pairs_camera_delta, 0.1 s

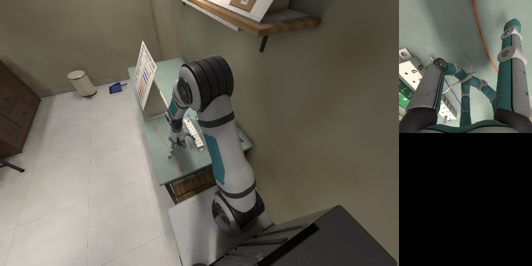R -123 71 897, 0 62 78, -69 -57 45, 7, tips 0 -11 132, 100 -33 140, 7 9 132, -7 10 132, -92 -30 144. Base. Head -25 51. Camera 780, 0 -63 -78

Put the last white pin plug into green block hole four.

position x=+0 y=+8 z=-5 rotation rx=-0.5 ry=-13.4 rz=-16.8 grip=-7 thumb thumb_x=+0 thumb_y=+5 thumb_z=-4 index index_x=+0 index_y=+0 index_z=+1 middle middle_x=-4 middle_y=-4 middle_z=-4 ring ring_x=+3 ring_y=-4 ring_z=-3 little little_x=+3 little_y=+1 little_z=+1 | base forward=+0 left=+0 turn_left=+0.0
